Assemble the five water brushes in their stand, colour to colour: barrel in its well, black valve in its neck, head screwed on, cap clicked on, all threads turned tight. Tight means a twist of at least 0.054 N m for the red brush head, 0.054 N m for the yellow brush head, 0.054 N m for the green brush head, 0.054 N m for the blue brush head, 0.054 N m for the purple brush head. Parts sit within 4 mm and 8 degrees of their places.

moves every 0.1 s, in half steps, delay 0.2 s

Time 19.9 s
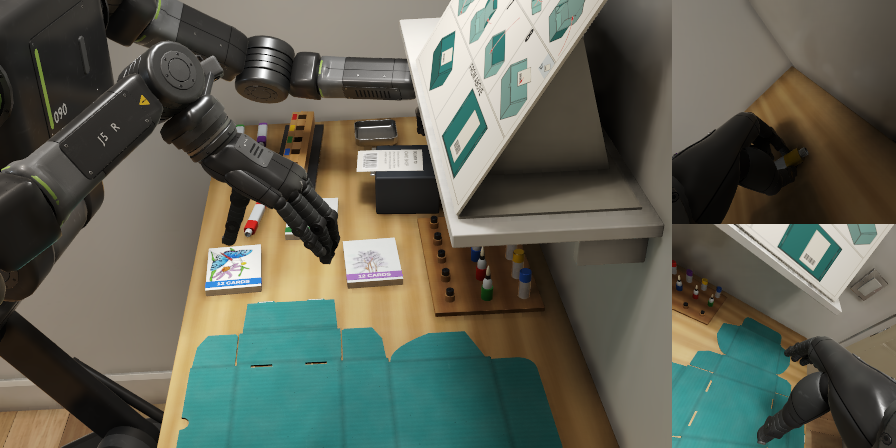C532 R481631460500600500598500482096t515488623i521606624m504606625r487607622l472604602e416593397 L547692622500600500490500400005t515468624i516439625m506456570r490460562l479461556e466640610

Lm500500497l500500498
L498494504m500500497r500499497l500500498
L502480514504504492500
L505464524511510484500m500500497r500499498l500499498
L505460538515512476500
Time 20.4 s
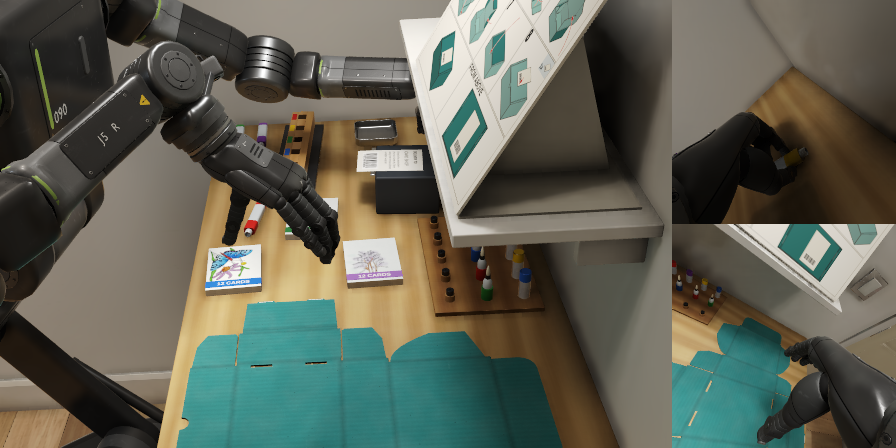C532 R481631460500600500598500482096t515488623i521606624m504606625r487607622l472604602e416593397 L547692623500600500490500401005t515468624i516439625m507456565r490460558l479460553e466640610

L504466546515514472500
L502472556513514468500m500499499r499499499l500499499
L498474562509512464500e444500568
L486470570501508464500e435492576
L476460571493504466500r500498499
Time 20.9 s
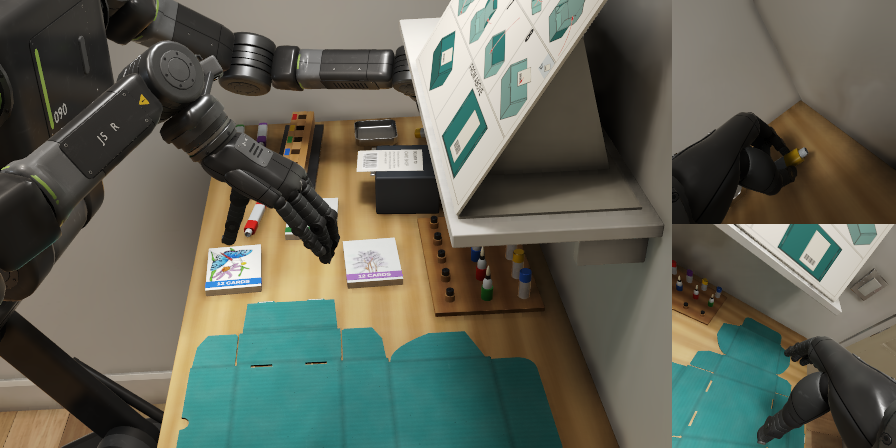C532 R481631460500600500598500482096t515488623i521606624m504606625r487607622l472604602e416593397 L549683636527596511480517403005t515468624i516439625m507455563r490458556l478458551e454642626

L466446561487500470500
L460434547483498473500
L469438531479498475500
L481450521475500477500
L489460518473502479500
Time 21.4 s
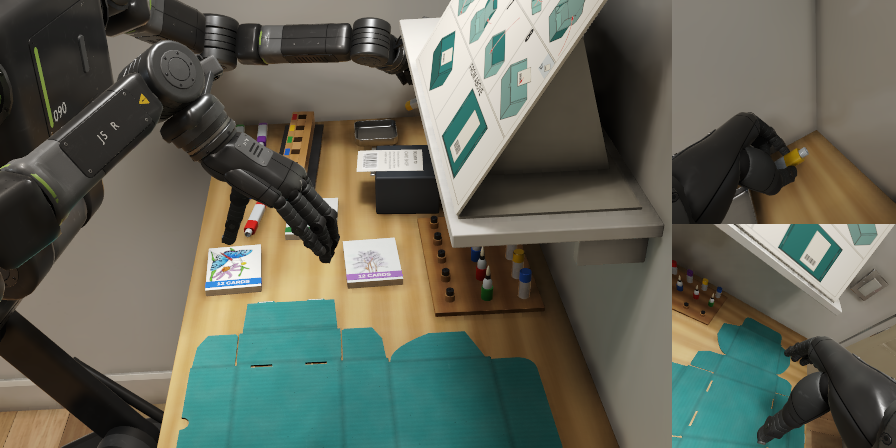C532 R481630461500600500598500482096t515488623i521606624m504606625r487607622l472604602e416593397 L543670650550586502483512402005t515467624i516439625m507455562r490457555l478458551e440639641

L496466514475502481500e467480527
L498478508482502487500
hold
hold
hold
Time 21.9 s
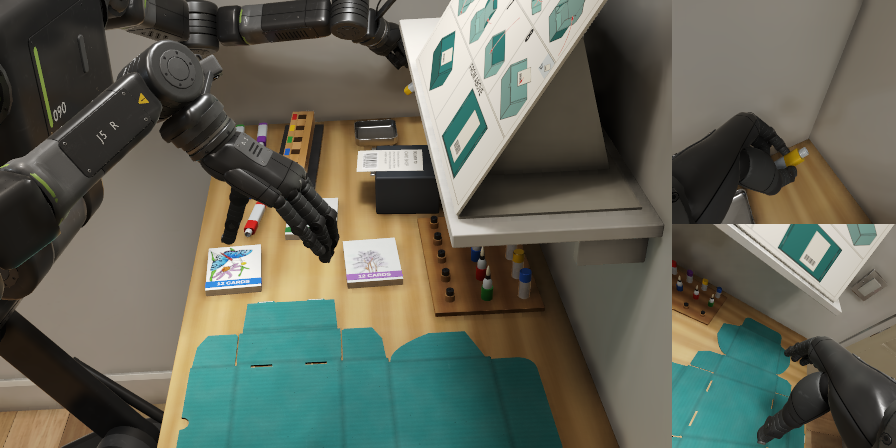C532 R481630461500600500598500482096t515488623i521606624m504606625r487607622l472604602e416593397 L542662653563576485483495402005t515467624i516439625m507455562r490457555l478458551e430634649

hold
hold
L498500496
hold
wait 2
B500497501
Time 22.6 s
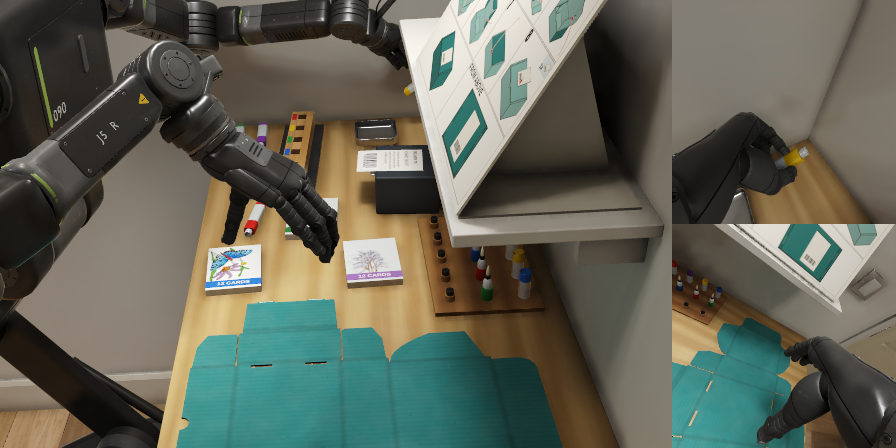C532 R481630461500600500598500482096t515488623i521606624m504606625r487607622l472604602e416593397 L542662652563576485483495402005t515467624i516439625m507455562r490457555l478458551e430634649

B498490504
B495479508
B493468512
B491457516
B490450520
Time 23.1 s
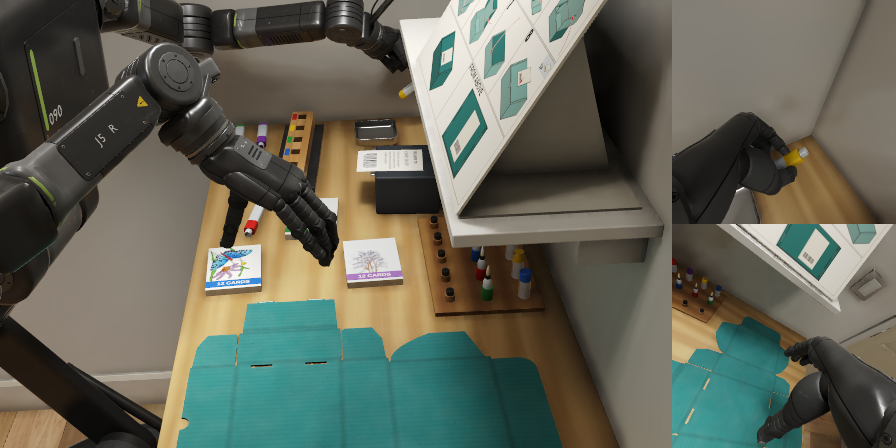C532 R480630457500600500599500483096t515488623i521606624m504606625r487607622l472604602e415593393 L538663650563577486484494401005t515467624i516439625m507455562r490457555l478458551e427634645

B488443522
L500498500 B488439524
B488437525
Lt502489496i501510497 B487435525
B487437524
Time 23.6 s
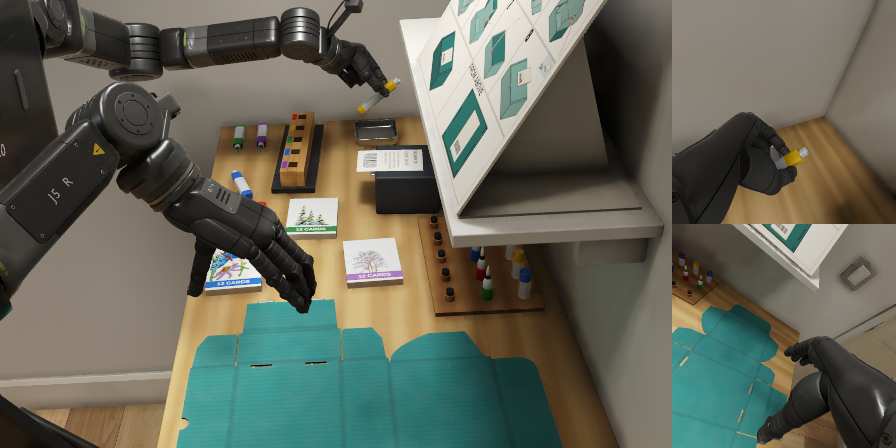C532 R474630435500600500600500491096t515488623i521606624m504606625r487607622l472604602e415593369 L516662632564576491492495400005t515467624i516439625m507455562r490457555l478458551e408634621

B488440523
B490446521
B491453518
B492463515
B494473511
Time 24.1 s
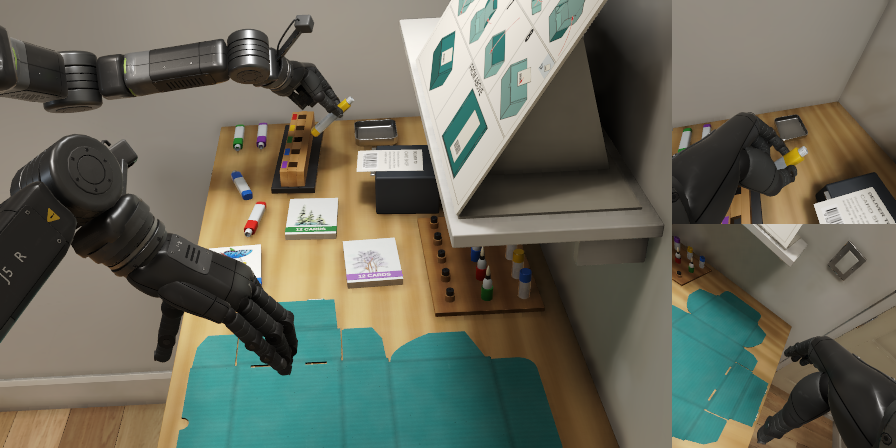C532 R470630411500600500600500500096t515488623i521606624m504606625r487607622l472604602e418593340 L495662611565576497501495400005t516467624i516438625m507455562r490457555l478458551e387634590

B496483507
hold
hold
L502502509 B500500500
L503496530493506504500
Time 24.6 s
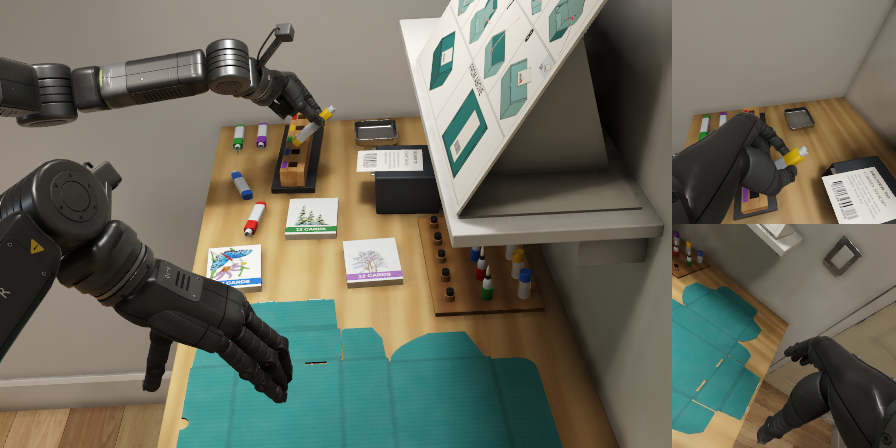C532 R469630404500600500600500503096t515488623i521606624m504606625r487607622l472604602e420593329 L488662604565576499504495400005t516467624i516438625m507455562r490457555l478458551e380634577

L501488552484512506500
L497486576482520499500
L491492584482526491500
L483498582485524480500
L480500571489520470500
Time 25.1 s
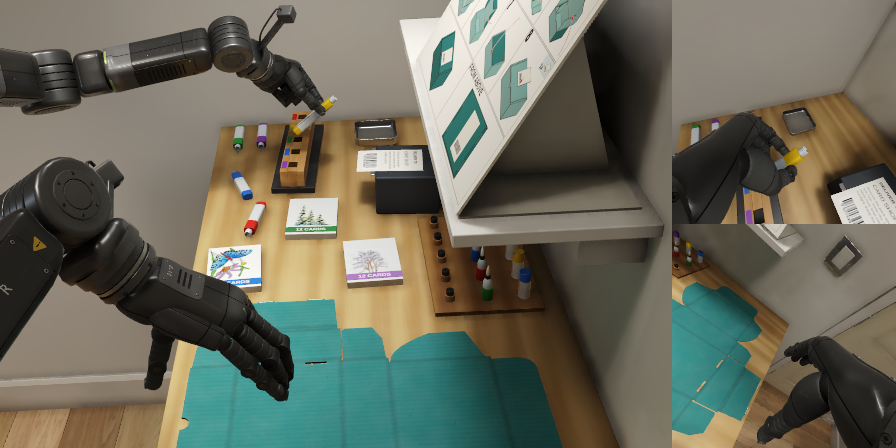C532 R470630404500600500600500503096t515488623i521606624m504606625r487607622l472604602e420593329 L489661617563576484494484401005t516467624i516438625m507455562r490457555l478458551e380629580

L476502556493512463500t500490497i501511497
L477500542497506462500
L476504531499502463500
L477506527500498461500
L478508523502494461500
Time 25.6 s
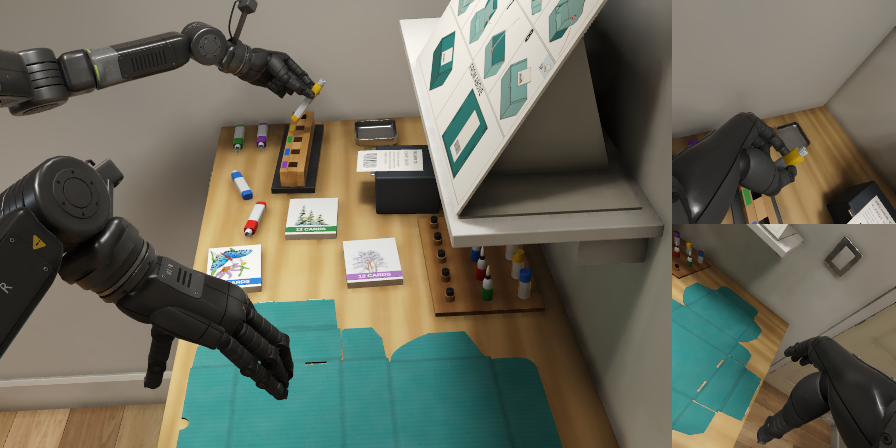C532 R470630405500600500600500503096t515488623i521606624m504606625r487607622l472604602e419593329 L484661632578554469475481405005t515467624i515438625m507455562r490457555l478458551e374629581

L479508519502490461500
L482504516503486464500
L483506512502482466500
L485508509504480466500
L486512507504478468500
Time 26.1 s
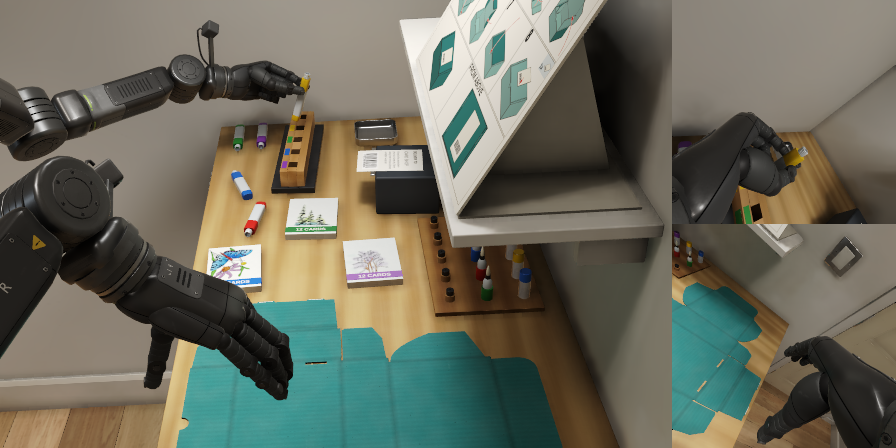C532 R470630405500600500600500503096t515488623i521606624m504606625r487607622l472604602e419593329 L479662638594525477479491403005t515467624i515438625m507455562r490457555l478458551e373643572

L488518505502480474500
L491524502503484480500
L496518499501490488500
hold
hold
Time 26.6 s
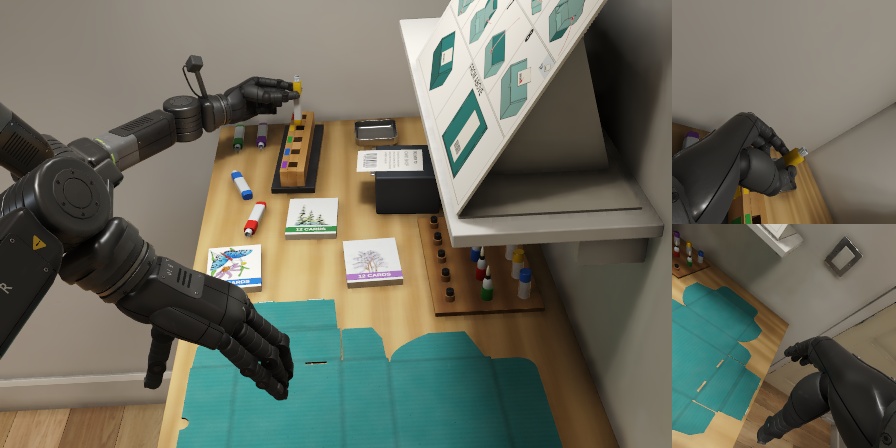C532 R470630405500600500600500503096t515488623i521606624m504606625r487607622l472604602e420593329 L476667641600502494494496400005t515467624i515438625m507455562r490457555l478458551e385658554

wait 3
L500496498
hold
L500496498
hold
hold
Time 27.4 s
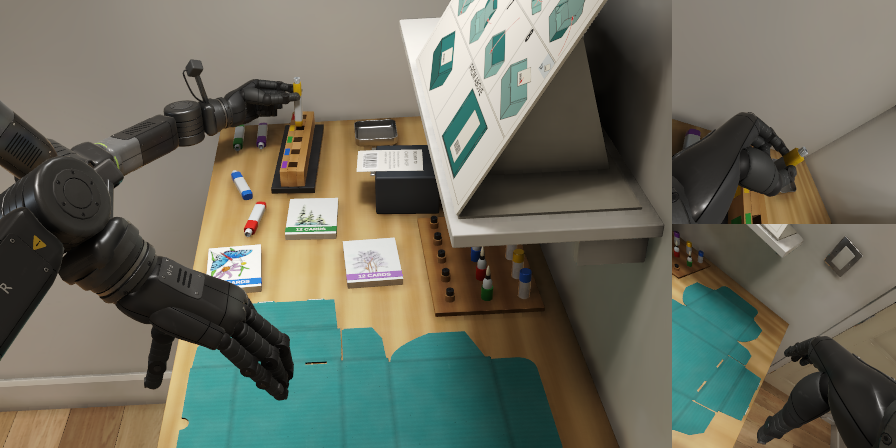C532 R470630405500600500600500503096t515488623i521606624m504606625r487607622l472604602e420593329 L476666641600501494494496400005t515467624i515438625m507455562r490457555l478458551e385658554

L500498498504498499500
L501502496509496496500
L502508492509496496500
L501510494505496497500
L499508498
L500508498
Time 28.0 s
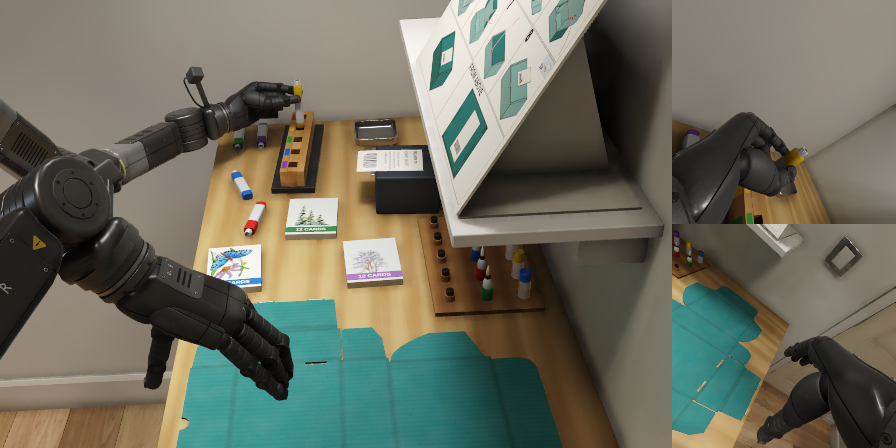C532 R470630405500600500600500503096t515488623i521606624m504606625r487607622l472604602e420593329 L476668640600500496496501400005t515467624i515438625m507455562r490457555l478458551e388659552

L500508498
L500508498
L499508498t500491498i502512496
L500508498
L500508500
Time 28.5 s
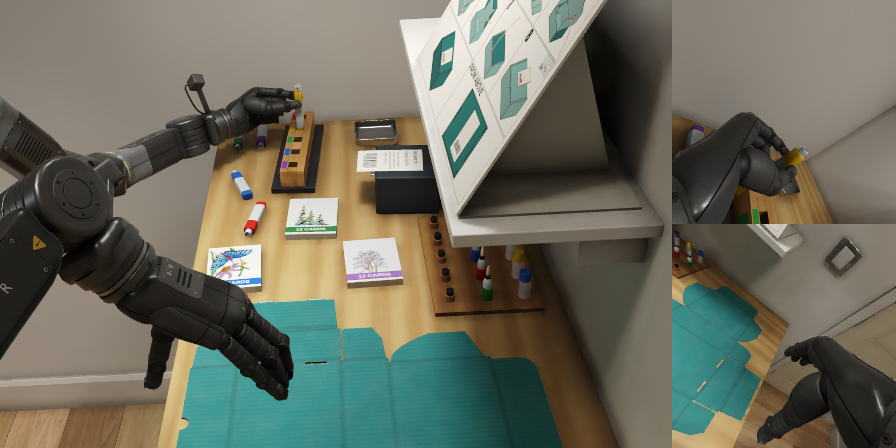C532 R470630405500600500600500503096t515488623i521606624m504606625r487607622l472604602e420593329 L476670640600499497497501400005t515467624i515438625m507455562r490457555l478458551e391659550

L500506500
L498508500
L499508498
L500508498
L500508498
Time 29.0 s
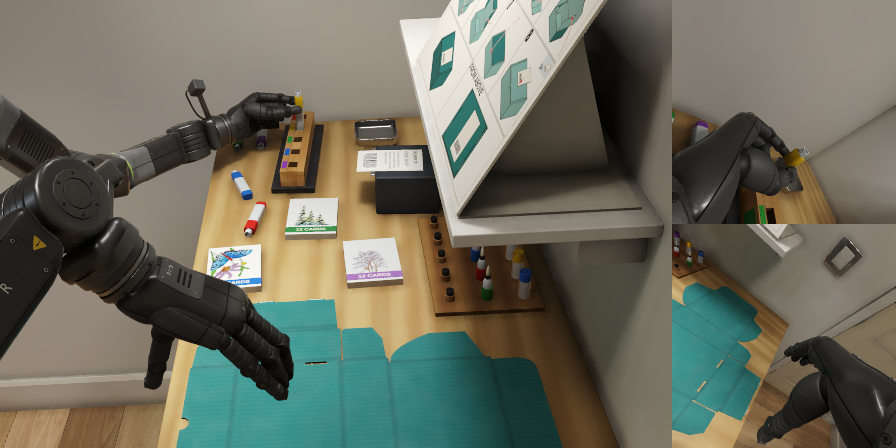C532 R470630405500600500600500503096t515488623i521606624m504606625r487607622l472604602e420593329 L476673640600499497497501400006t515468624i516439625m507455562r490457555l478458551e392659550

L500508500
L500508500
Lt500495499i501505499
L499500498t499500500i500501500
Lt500501500i500499500
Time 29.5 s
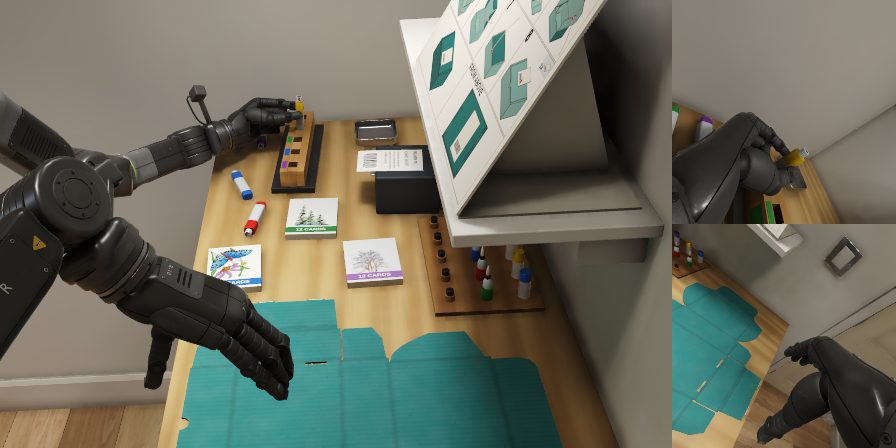C532 R470630405500600500600500503096t515488623i521606624m504606625r487607622l472604602e420593329 L476676640600499497497501400006t515468624i516439625m507455562r490457555l478458551e394658551

Lt500502500i500499500
Lt500502500i500498500
Lt500503500i500497500
Lt500503500m500500501
Li499498500m500501505r500501502l500501501
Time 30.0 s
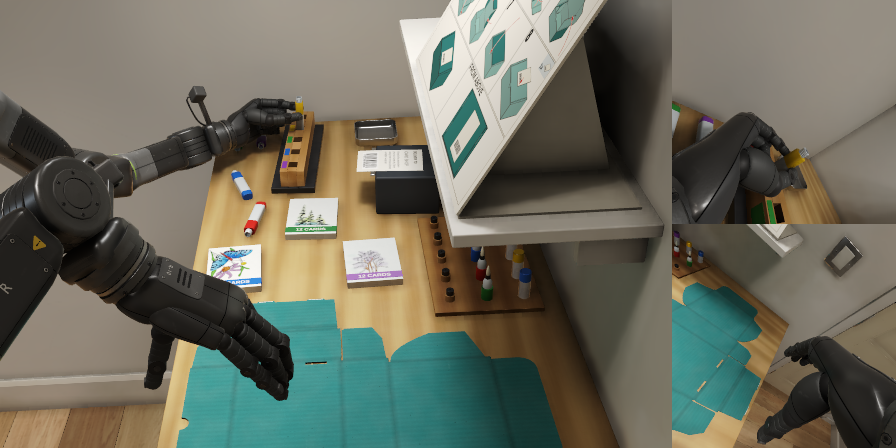C532 R470630405500600500600500503096t515488623i521606624m504606625r487607622l472604602e420593329 L476676640600499497497501400010t515471624i515436625m507455562r490457555l478458551e394658551

Li499498500m500502507r500502506l501502505
Lm500501508r500502505l500502504
Li500499500r500502507l501501506
Lm500499504
Lm500500502r500501504l501500504
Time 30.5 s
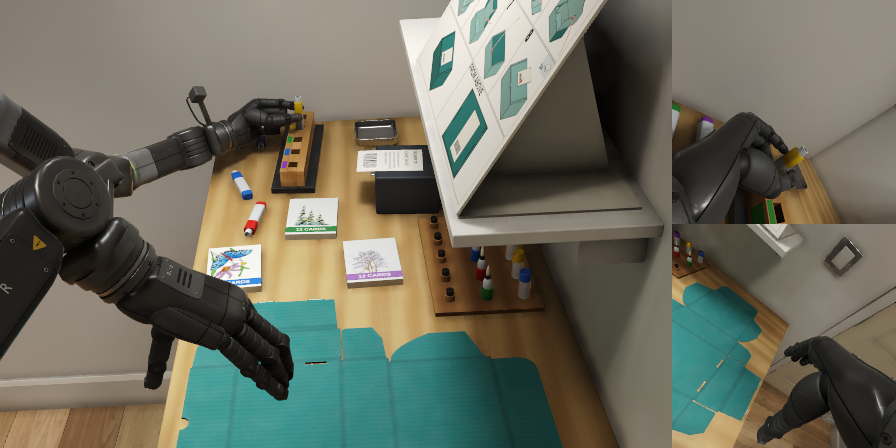C532 R470630405500600500600500503096t515488623i521606624m504606625r487607622l472604602e420593329 L476676640600499497497501400013t515473624i515432625m507457571r490459561l478461555e394658551

Lm500500502r500500502
hold
E502500
E517499
E544497
E578494
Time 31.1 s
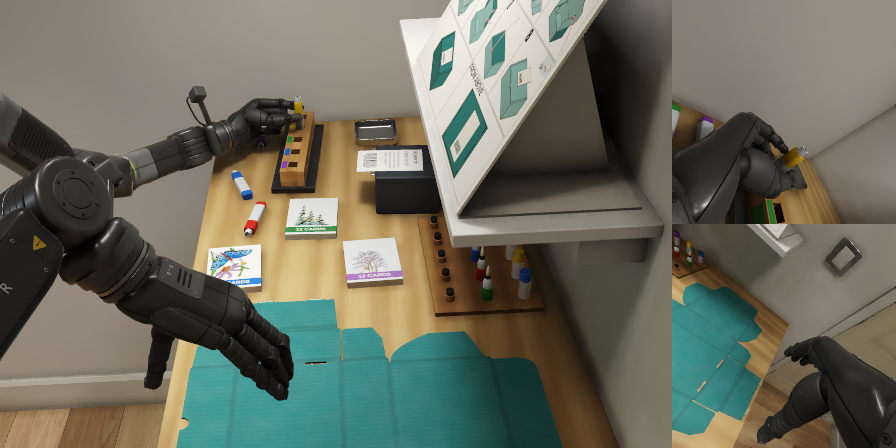C532 R470630405500600500600500503096t515488623i521606624m504606625r487607622l472604602e420593329 L476676640600499497497501400013t515473624i515432625m507457573r490460566l479461559e394658551

E608492
E629490
E636490
E630490
E609492
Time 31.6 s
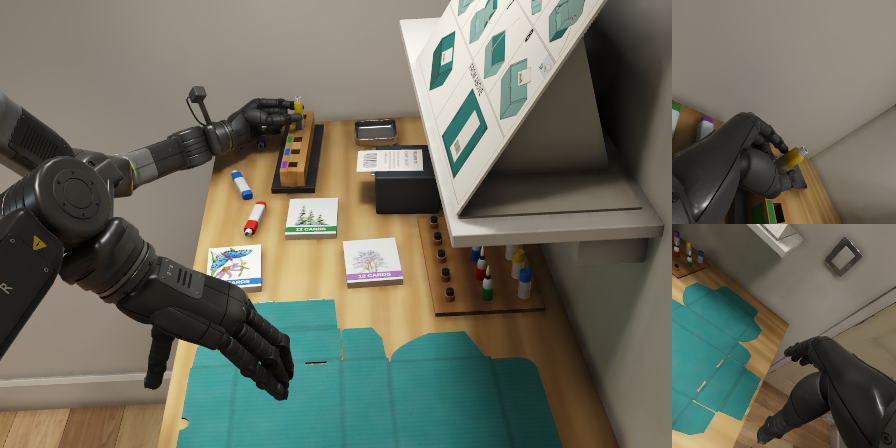C532 R470630405500600500600500503096t515488623i521606624m504606625r487607622l472604602e420593329 L476676640600499497497501400013t515473624i515432625m507457573r490460566l479461559e394658551

E577494
hold
hold
hold
hold
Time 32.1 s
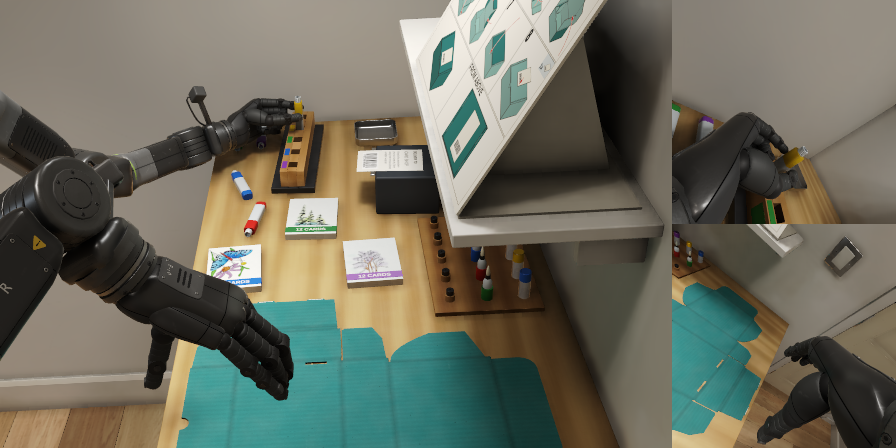C532 R470630405500600500600500503096t515488623i521606624m504606625r487607622l472604602e420593329 L476676640600499497497501400013t515473624i515432625m507457573r490460566l479461559e394658551

hold
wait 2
L487498500507504508500
L475496502516508516500
L474494505522512520500
L480494505523514524500
